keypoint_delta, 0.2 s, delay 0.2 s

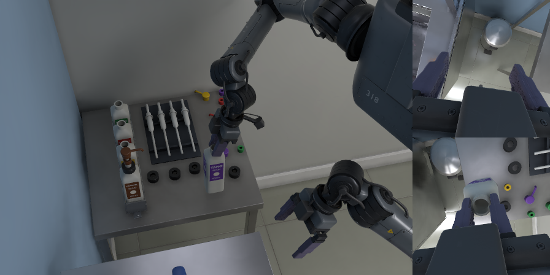R 32 1237 950, -29 95 -7, -22 1 98, 27. L 202 1119 602, -47 87 -16, -31 0 95, 94. Base. Camera 2243, 0 78 62, 100 0 0

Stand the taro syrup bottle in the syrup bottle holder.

R426450583489499531501498477 L500500501 B500500500
